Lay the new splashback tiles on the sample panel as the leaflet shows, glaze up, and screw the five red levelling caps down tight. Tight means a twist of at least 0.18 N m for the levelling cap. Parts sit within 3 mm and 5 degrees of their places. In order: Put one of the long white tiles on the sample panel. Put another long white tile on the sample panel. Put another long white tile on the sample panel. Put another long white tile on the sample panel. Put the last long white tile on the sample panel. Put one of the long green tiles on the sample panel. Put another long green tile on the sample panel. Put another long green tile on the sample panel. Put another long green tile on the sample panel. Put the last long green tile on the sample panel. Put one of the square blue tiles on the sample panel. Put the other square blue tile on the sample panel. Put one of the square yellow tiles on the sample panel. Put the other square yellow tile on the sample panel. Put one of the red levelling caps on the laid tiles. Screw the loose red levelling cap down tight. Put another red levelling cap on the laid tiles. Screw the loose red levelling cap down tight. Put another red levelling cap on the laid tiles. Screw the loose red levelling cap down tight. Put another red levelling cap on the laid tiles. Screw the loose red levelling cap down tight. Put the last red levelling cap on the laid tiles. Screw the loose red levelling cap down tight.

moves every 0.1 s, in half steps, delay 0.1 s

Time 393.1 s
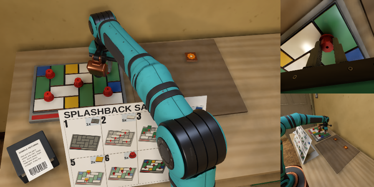C553 R476711435500600500591500459025

R502498499500656500500
R501498499500656500500
R501498498500656500500
R503498499500656500500
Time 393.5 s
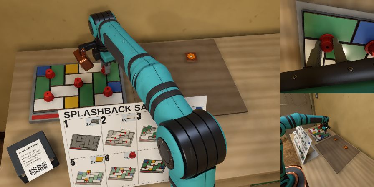C553 R476711435500600500531500405025

R502498498500656500500
R502498498500656500500
R502498498500656500500
R502498499500656500500
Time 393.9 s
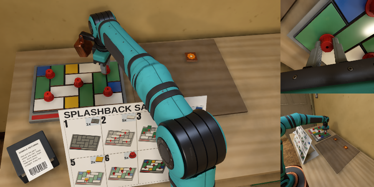C553 R476711435500600500450500413025

R502498499500658500500
R501498499500658500500
R501498498500658500500
R503498499500656500500
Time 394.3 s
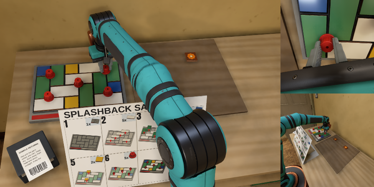C553 R476711435500600500402500479025

R502498498500656500500
R502498498500656500500
R501498497500656500500
R501498497500656500500
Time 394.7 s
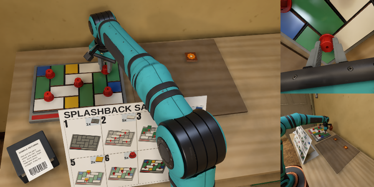C553 R476711435500600500419500558025

R501498499500656500500
R501498498500656500500
R501498498500656500500
R500498498500656500500
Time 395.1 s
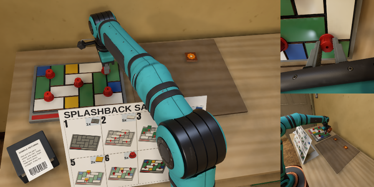C553 R476711435500600500488500599025

R500498498500658500500
R502498498500650500500
R502498499500610500500
R502498499500564500500
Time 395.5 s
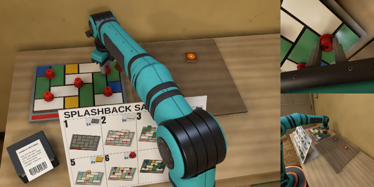C553 R476711435500600500565500576025

R501498499500528500500
hold
hold
hold
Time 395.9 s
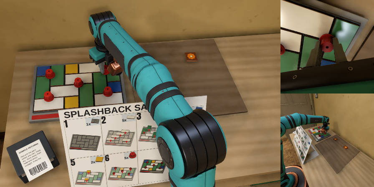C553 R476711435500600500578500563025

hold
R501498498500500500515
R501498498500500500507
hold
hold
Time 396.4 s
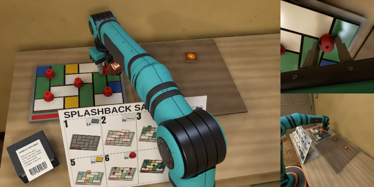C553 R476711435500600500578500563032

R501498498500492500500
R501498498500458500500
R501498498500416500500
R501496499500382500500
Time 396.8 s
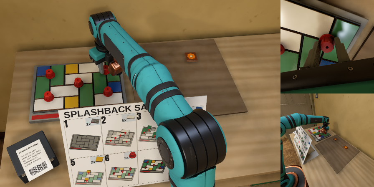C553 R476711435500600500571500570032

R501496499500364500500
R502496499500358500500
R500498500501356502500
R500498498500356502500
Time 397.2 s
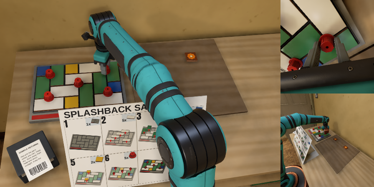C553 R476711435500600499509501600032

R500498498500356500500
R502496498502356500500
R501496498502354501500
R501496498502354501500
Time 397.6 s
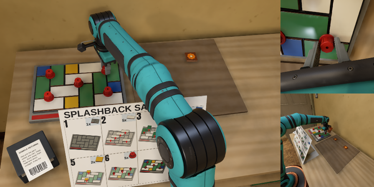C553 R476711435500600500437500578032

R501498499500354500500
R502498499500356500500
R502498499500364500500
R502498498500398500500
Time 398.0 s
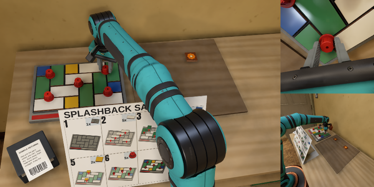C553 R476711435500600500401500511032

hold
hold
R502496498500492502484
hold
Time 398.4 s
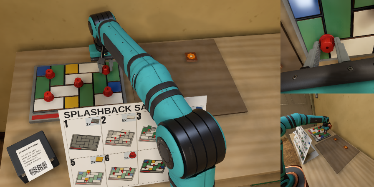C553 R476711435501600500403500477030

hold
hold
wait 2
R500496498500546500500
R500496498500592500500
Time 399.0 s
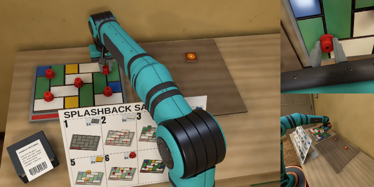C553 R476711435500600500402500480025

R500496498500630500500
R502496500500644500500
R502496500500650500500
R502496499500652500500
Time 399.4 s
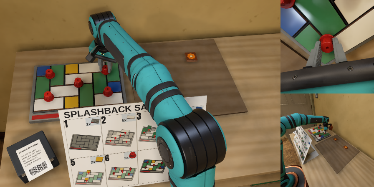C553 R476711435500600499413500549025

R502496499500654500500
R502496499500654500500
R501496498500654500500
R503496499500654500500
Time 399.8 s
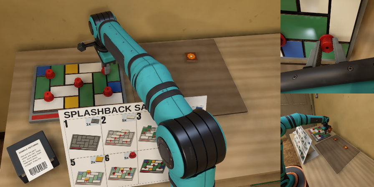C553 R476711435500600500476500597025

R502496499500654500500
R502496498500646500500
R502496498500610500500
hold
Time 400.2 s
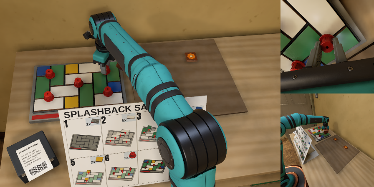C553 R476711435500600500550500587025

hold
hold
hold
hold
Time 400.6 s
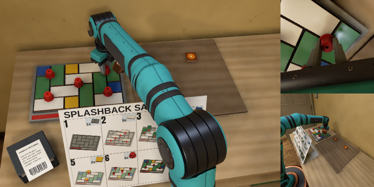C553 R476711435500600500560500580025

R502498499500504500515
R502498499500502500511
hold
hold
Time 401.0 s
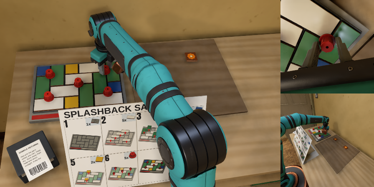C553 R476711435500600500560500580036

R502496499
R502488499
R502476499
R502452499
R499428498500500500540
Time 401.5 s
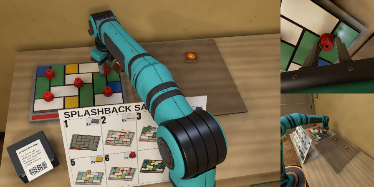C553 R476709435500600500560500580036

R488398497500500500540
R472376496500500500540
R440368493500500500538
R408372492
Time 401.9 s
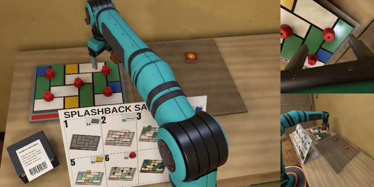C553 R472692435500600500560500580109

R379388489
R360406488
R352422487
R352436487
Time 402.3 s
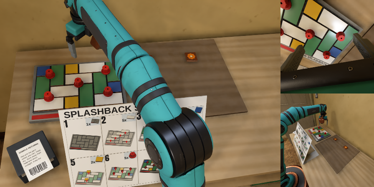C553 R453676433500600500560500580109

R368448487
R389460489
R418470492
R445480494
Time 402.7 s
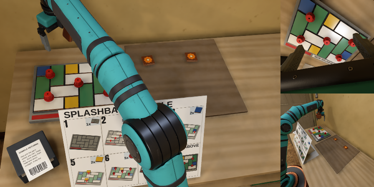C553 R434669432500600500560500580109

R469488496
hold
hold
hold
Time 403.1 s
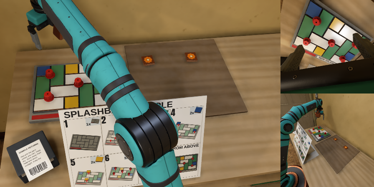C553 R430668431500600500560500580109

hold
hold
hold
hold
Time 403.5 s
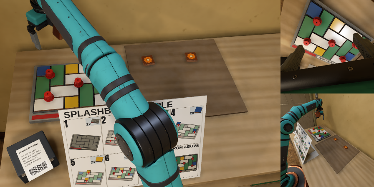C553 R430668431500600500560500580109

hold
hold
hold
hold
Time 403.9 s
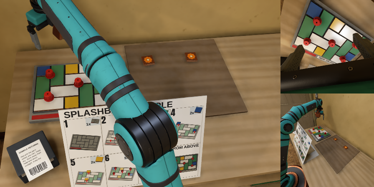C553 R430668431500600500560500580109

done
